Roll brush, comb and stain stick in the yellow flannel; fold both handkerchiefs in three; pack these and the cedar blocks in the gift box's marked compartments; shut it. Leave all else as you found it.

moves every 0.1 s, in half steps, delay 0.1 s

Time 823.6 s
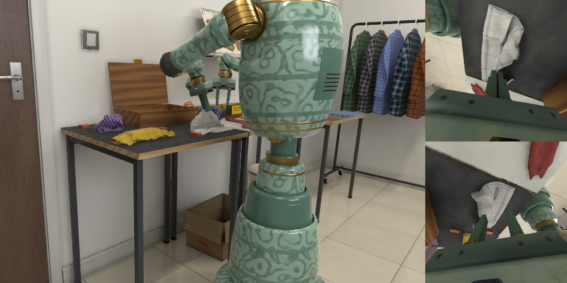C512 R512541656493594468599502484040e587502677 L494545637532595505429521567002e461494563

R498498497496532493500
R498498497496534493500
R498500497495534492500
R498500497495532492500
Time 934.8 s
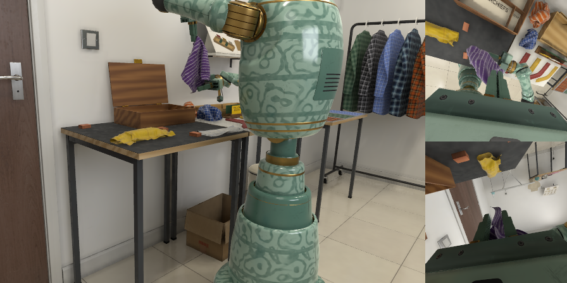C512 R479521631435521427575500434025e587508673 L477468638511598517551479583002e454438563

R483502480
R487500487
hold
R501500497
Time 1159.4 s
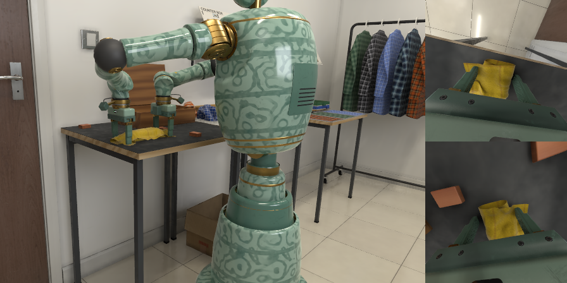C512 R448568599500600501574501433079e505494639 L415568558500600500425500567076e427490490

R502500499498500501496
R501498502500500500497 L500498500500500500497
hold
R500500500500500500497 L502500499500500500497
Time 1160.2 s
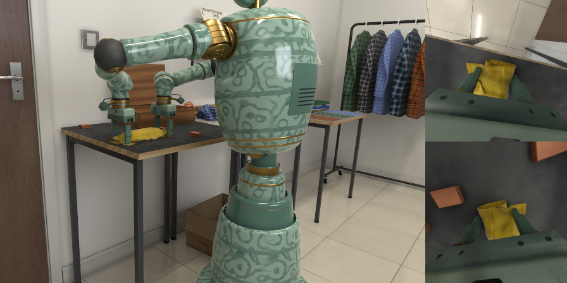C512 R448568599499600500574501433067e505494640 L415568558501600500425500567064e427490490

hold
R502500499500500500497 L500500500500500500497
hold
R501498502500500500497 L501500502500500500497
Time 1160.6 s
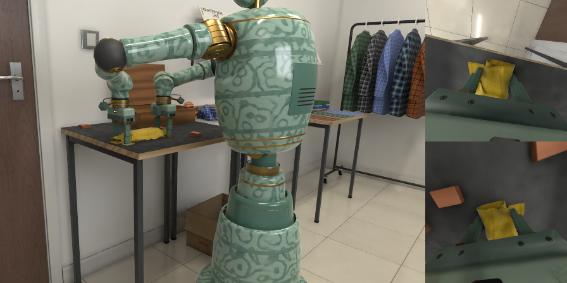C512 R448568599500600500574500433061e505494640 L415568557501600500425500567058e427490490

hold
R500500500500500500497 L502502499500500500497
hold
R502500499500500500497 L502502499500500500497
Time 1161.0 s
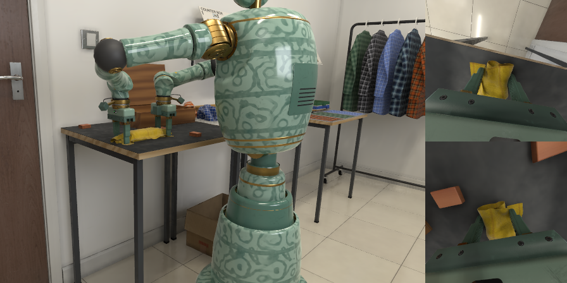C512 R448568599500600500574500433055e505494640 L415568558501600500425500567052e427490490

hold
R500500500500500500497 L500500500500500500497
hold
R500500500500500500497 L500500500501500502497
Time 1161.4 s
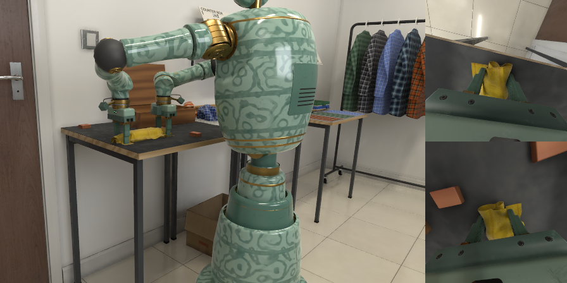C512 R448568599500600500574500433049e505494640 L415568558501600500425501567046e427490490

hold
R500500500501500502497 L500502500500500500497
L500500500
R500502500500500500497 L500500500500500500497
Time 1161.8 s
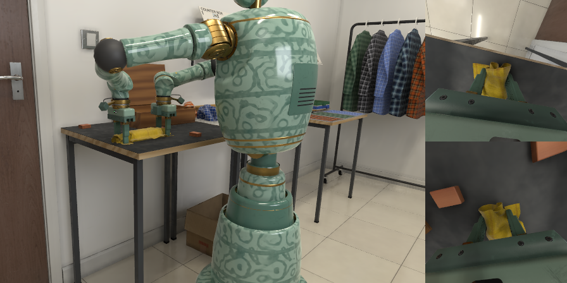C512 R448568599499600500574501433043e505494640 L415568558501600500425500567040e427490490

hold
R502500499500500500497 L500500500500500500497
hold
R501500502502500499497 L500502500500500500497
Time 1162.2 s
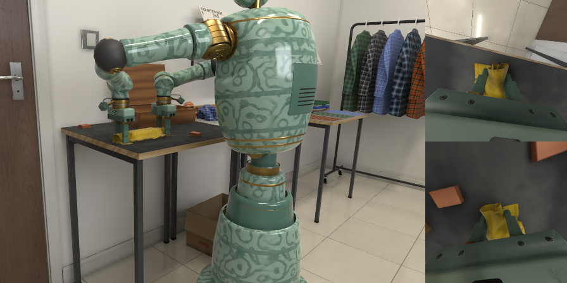C512 R448568599499600500574500433038e505494640 L415568558501600500425501567035e427490490

hold
R500500500500500500497 L502500499501500502497
hold
R500500500500500500497 L500500500500500500497
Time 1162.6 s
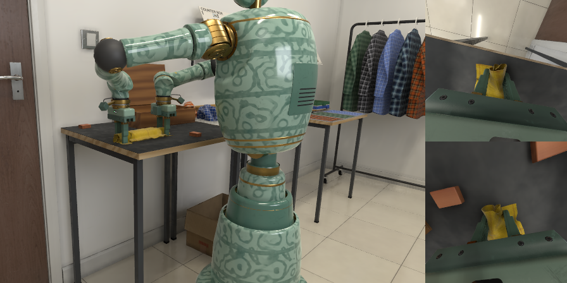C512 R448568599500600500574500433032e505494640 L415568558500600500425500567029e427490490

hold
R500500500500500500497 L500500500500500500497
hold
R500502500501500502497 L500500500500500500497
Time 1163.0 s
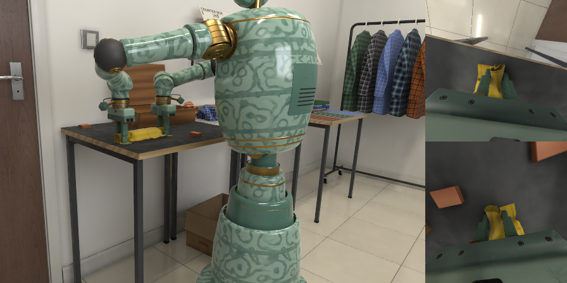C512 R448568599500600500574500433026e505494640 L415568558501600500425500567023e427490490

R500500500
R500500500500500500497 L500502500500500500497
hold
R502500499500500500497 L500500500500500500497
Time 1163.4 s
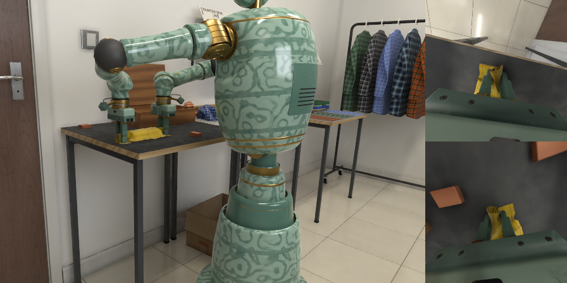C512 R448568599499600500574500433020e505494640 L415568558501600500425501567017e427490490

hold
R501500502500500500497 L500500500501500502497
hold
R500500500500500500497 L502500499498500501497
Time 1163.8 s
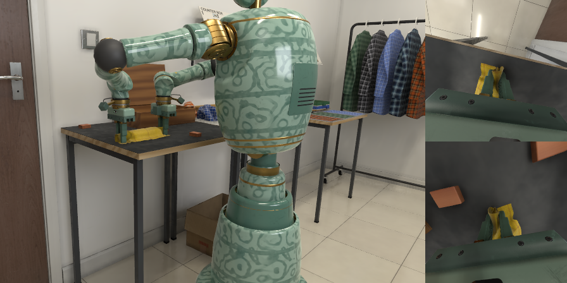C512 R448568599499600500574500433015e505494640 L415568558501600501425500567012e427490490

hold
R502502499500500500497 L500502500500500500497
R503500501
R501500502502500499497 L499500498
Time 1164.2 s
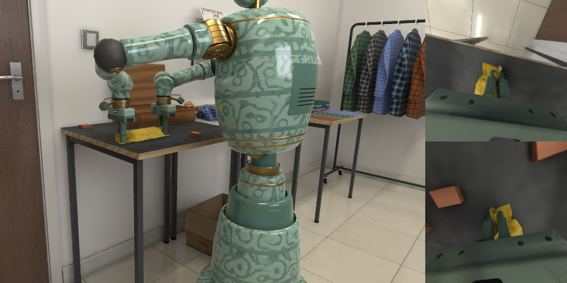C512 R448568599499600500574500433009e505494640 L415568558501600500425500567004e427490490

hold
hold
L499500498500500500508
hold
hold
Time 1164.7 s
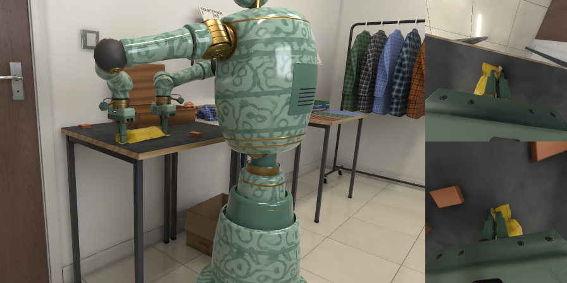C512 R448568599500600500574500433005e505494639 L415568558501600501425500567005e427490490

hold
L499502498
hold
hold
L499500498
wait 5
L499502498
hold
hold
hold
R501500502500500500497 L499500498498500501492
hold
hold
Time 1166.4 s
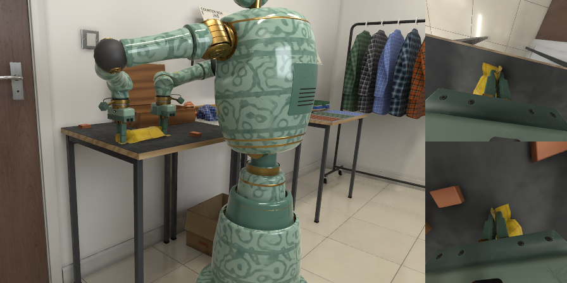C512 R448568599500600500574500433004e505494640 L415568558501600500425500567004e427490490

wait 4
R503496501 L499498498
R503490501 L498492501
R501486502 L497486502499500503500
R501482502503500501500 L497480502
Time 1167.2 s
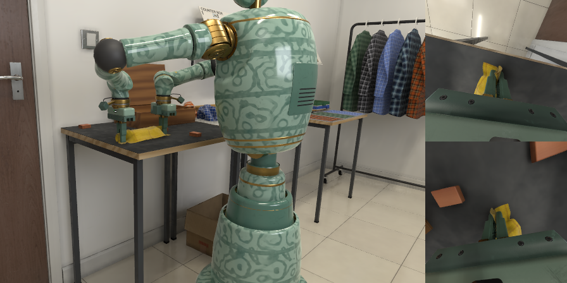C512 R448567599500600500574500433004e505494640 L415567558501600500425501567004e427490490

R502480503 L498480504
R502480503 L498480508
R503480505 L499480510
R504480507 L499480510
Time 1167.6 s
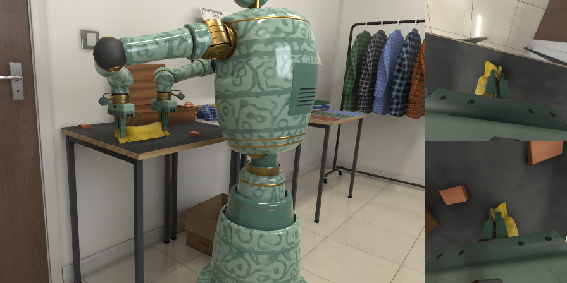C512 R448563600499600501574501433004e505491641 L414563559500600500425500567004e426489490

R504480507 L501480509
R504482507 L500482507
R503484505 L500484507
R503486505 L500486507
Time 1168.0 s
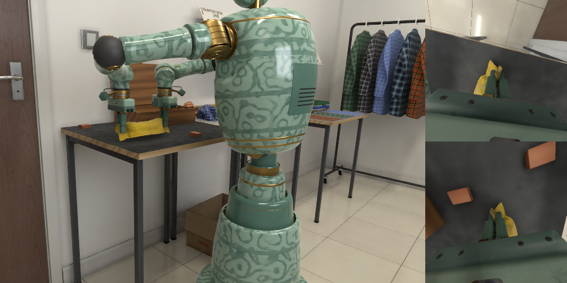C512 R448559601499600501574501433004e505488644 L414559561500600500425500567004e426488491

R503490505 L499490506
R502492503 L500492504
hold
hold
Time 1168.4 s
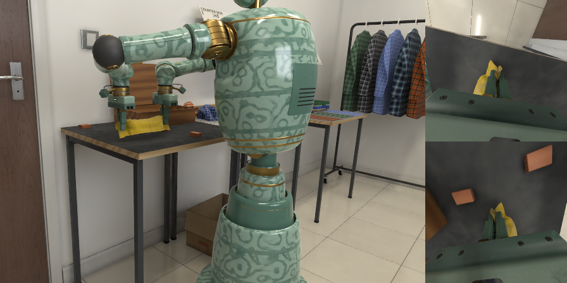C512 R449557602499600501574501433004e506487645 L414557563500600500425500567004e425488492

hold
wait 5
R502492503 L500492504
R504484510 L501484509501500502500
R503476517 L502476515
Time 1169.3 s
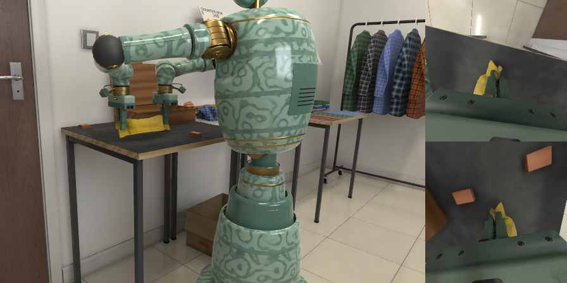C512 R449556602499600501574501433004e506487645 L414556563500600500425500567004e425488493

R505470523501500502500 L504470521501500502500
R504470526 L504470526501500502500
R505472527501500502500 L504470528502500503500
R505474527 L504474528
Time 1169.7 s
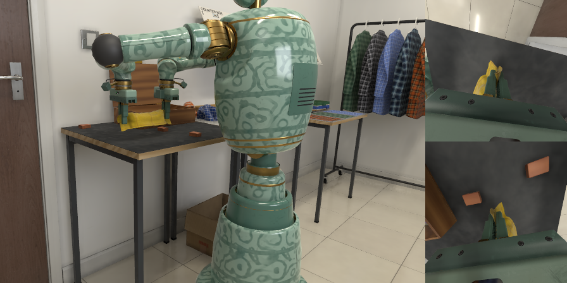C512 R449551607498600501574502433004e507483650 L414550567499600501425498567004e424487496

R505476530 L504476528501500502500
R506478532503500501500 L506478532502500503500
R508478535504500502500 L505478535
R509480537505500504500 L506480536504500502500
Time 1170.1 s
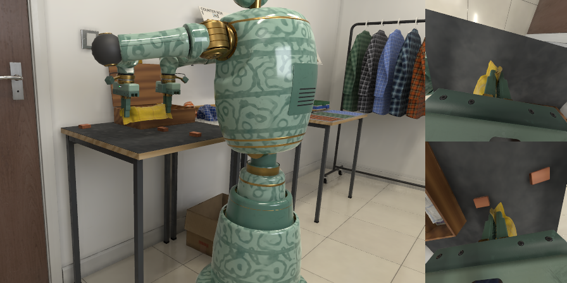C512 R450545613497600502574504433004e510479655 L415545574497600502426496567004e422486501

R509480537 L507480538505500504500
R510480539502500503500 L507480538503500505500
R509480541502500503500 L508480540502500503500
R509482544504500502500 L511482543502500503500
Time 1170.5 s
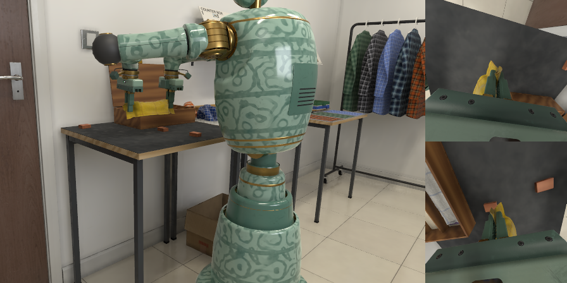C512 R452541622494600505574507433004e514476661 L416541583494600505426492567004e420485508

R509484544504500502500 L509484544505500504500
R509484544504500502500 L509484544505500504500
R509486544504500502500 L509484544
R510488546502500503500 L509488544502500503500
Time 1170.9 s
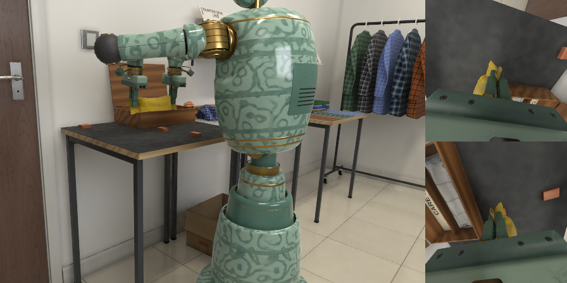C512 R453537632492599507574511434004e519473667 L418537593492599507426489566004e419485516

R508488547502500503500 L507490545503500505500
R507490545505500504500 L507490545503500505500
R506492543505500504500 L506492543505500504500
R504494545505500504500 L506494543505500504500
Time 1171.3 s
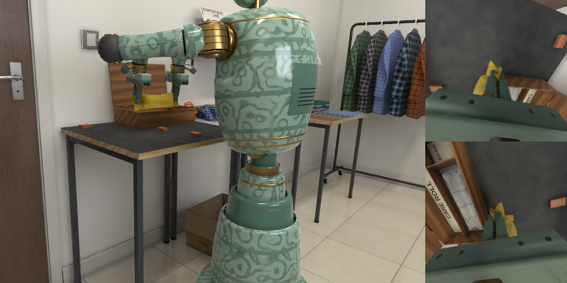C512 R455535642489599509574514434004e524471672 L420535603489599509426486566004e418484526

R504496545 L506494543505500504500
R504496545502500503500 L503496543503500505500
R504496545503500505500 L503496546503500505500
R504496545506500506500 L504496545505500504500
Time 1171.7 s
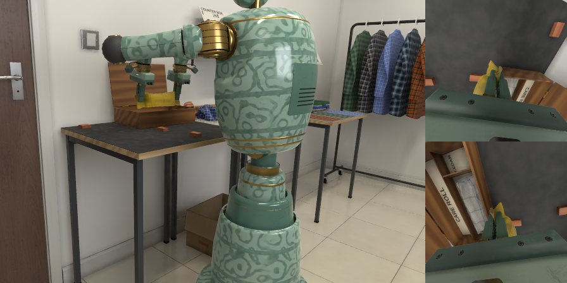C512 R456534652487598511574517434004e529470676 L421534613486598512427482566004e419484535

R504498545505502504500 L504496545505500504500
R503498546505500504500 L503496546506500506500
R503496546505500504500 L503496546506500506500
R503496546503500505500 L503496546505500504500
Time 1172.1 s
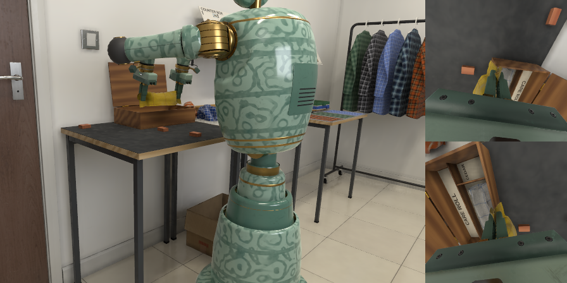C512 R456534662484598515573522435004e533470679 L421534623483597515428478565004e421485543

R500496545503500505500 L500496545503500505500
R497496544505500504500 L497496544503500505500
R497498544505500504500 L496498543506500506500
R494498544505500504500 L496498543506500506500
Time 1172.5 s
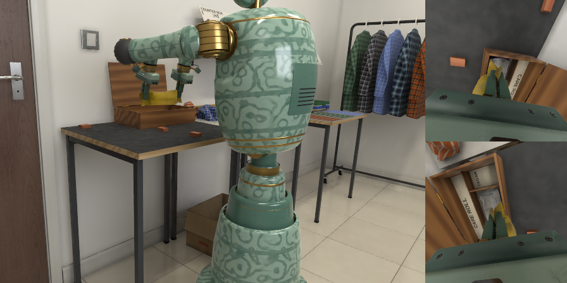C512 R456534672481597517572526436004e537471681 L421534633480597517428474565004e424485552

R493498542504500507500 L493498542506500506500
R491498541504500507500 L491498541506500506500
R488498541506500506500 L488498541506500506500
R485500540506502506500 L485500540506500506500
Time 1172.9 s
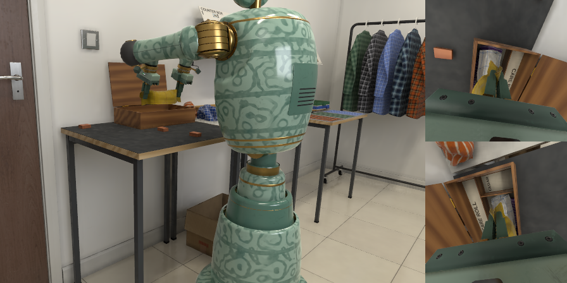C512 R454534682477595520571531437004e538472682 L419534643477595520429469564004e427486560

R482502539506502506500 L482502539507500507500
R485502536506500506500 L484502534506500506500
R486502530506500506500 L485502528506500506500
R488502522505500504500 L488502522
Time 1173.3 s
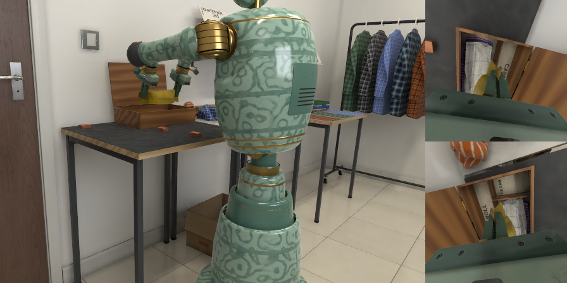C512 R451534691473593524570536438004e537473682 L415534652473593524431464562004e431487566

R491500513502500503500 L492502514502500503500
R497498507 L496500505
R501498502501500502500 L500498500
hold
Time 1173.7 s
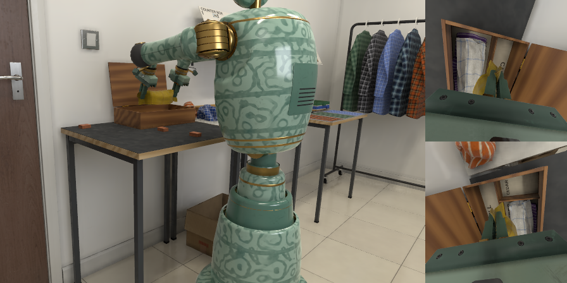C512 R449535695471592525569538438004e536475681 L413535655471592526431461562004e433487569

hold
hold
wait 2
R500496500 L500496500
Re499498503 Le494500499
